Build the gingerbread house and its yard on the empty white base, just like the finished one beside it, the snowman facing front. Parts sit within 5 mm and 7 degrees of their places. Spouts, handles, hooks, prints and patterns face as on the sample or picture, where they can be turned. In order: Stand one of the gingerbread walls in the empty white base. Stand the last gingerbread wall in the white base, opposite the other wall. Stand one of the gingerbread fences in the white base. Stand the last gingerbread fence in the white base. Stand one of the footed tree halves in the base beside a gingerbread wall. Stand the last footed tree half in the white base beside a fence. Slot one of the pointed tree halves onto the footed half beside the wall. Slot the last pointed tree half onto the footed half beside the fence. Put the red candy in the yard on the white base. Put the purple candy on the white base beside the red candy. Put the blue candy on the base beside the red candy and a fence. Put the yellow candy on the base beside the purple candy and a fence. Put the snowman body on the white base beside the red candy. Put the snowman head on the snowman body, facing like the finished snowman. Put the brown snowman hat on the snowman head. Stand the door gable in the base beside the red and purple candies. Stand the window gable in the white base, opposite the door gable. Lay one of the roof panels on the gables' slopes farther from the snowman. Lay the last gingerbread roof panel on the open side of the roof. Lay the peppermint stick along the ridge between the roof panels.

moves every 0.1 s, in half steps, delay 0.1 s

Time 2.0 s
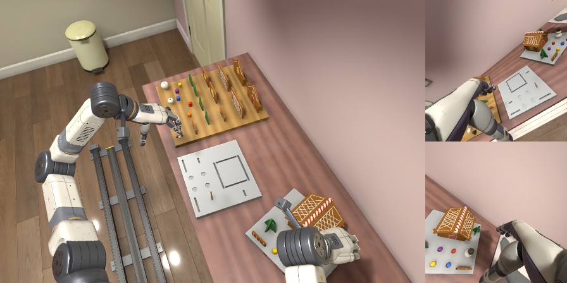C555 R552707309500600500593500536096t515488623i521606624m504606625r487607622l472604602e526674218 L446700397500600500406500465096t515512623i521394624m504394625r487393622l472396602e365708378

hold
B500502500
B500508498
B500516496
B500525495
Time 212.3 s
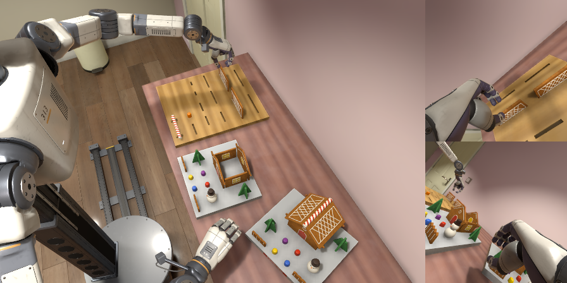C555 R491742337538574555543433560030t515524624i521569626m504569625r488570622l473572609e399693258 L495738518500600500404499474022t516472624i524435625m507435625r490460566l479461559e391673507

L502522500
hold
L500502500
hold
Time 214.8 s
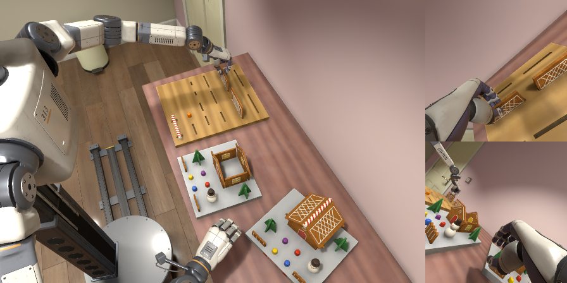C555 R491742337538574555543433560030t515524624i521569626m504569625r488570622l473572609e399693258 L495750519500600500404500474003t516461625i521443625m504444624r490460566l479461559e393677504

Lt499494498m500506497
Lt499491497
L500490500t499488496m501506497
L500476500
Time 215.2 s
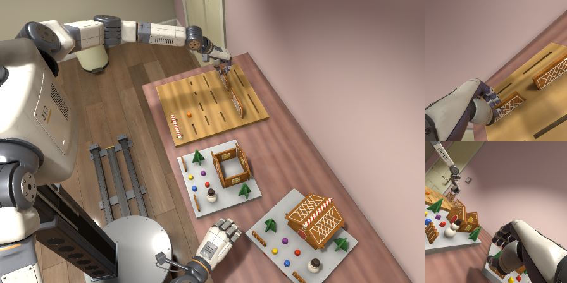C555 R491742337538574555543433560030t515524624i521569626m504569625r488570622l473572609e399693258 L495750519500600500404500474002t515462624i521445624m504446623r490460566l479461559e393677504

L500462502
L500460502
L500466500
hold
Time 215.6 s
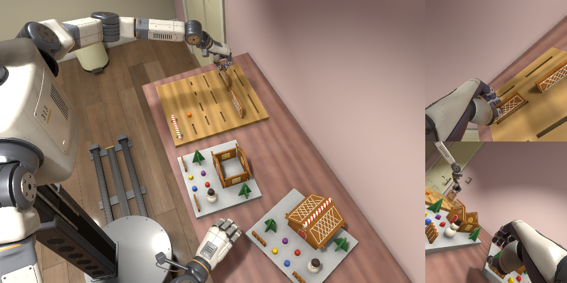C555 R491742337538574555543433560030t515524624i521569626m504569625r488570622l473572609e399693258 L495743520500600500404500474001t515461624i521444625m504446623r490460566l479461559e392675505

L500494500
hold
hold
L500478498
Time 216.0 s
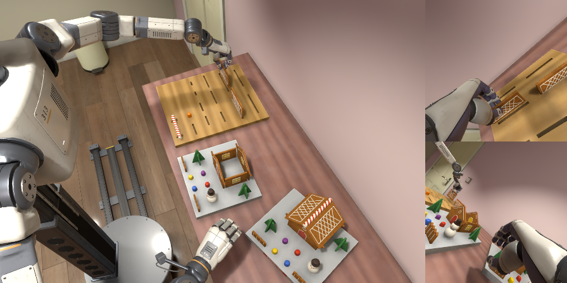C555 R491742337538574555543433560030t515524624i521569626m504569625r488570622l473572609e399693258 L495742520500600500404500474001t515461624i521444625m504446623r490460566l479461559e392674506

L501452494
L501428477500506502500
L501424457499514504500
L502442436496524511500
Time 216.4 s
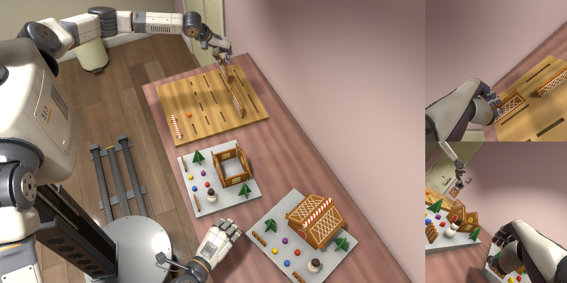C555 R491742337538574555543433560030t515524624i521569626m504569625r488570622l473572609e399693258 L495732517499600500403499476001t515461624i521444625m504446623r490460566l479461559e390671508

L503470420495530515500
L504492415496534517500
L504498417496536517500
L505500421498538519500
